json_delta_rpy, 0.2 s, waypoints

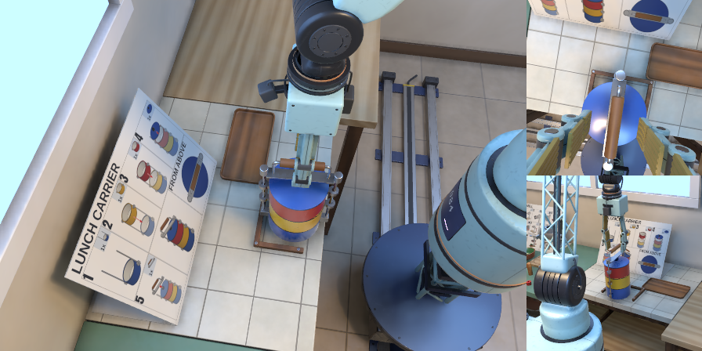R 528 90 1109, 1 0 -100, 4 -100 0, 70. Camera 542 559 1836, 7 -50 -86, -99 -15 1

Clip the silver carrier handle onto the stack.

{"arm": {"position": {"x": 0.0, "y": 0.0, "z": 4.5}, "rotation": {"roll": 0.0, "pitch": 0.1, "yaw": 0.0}}}
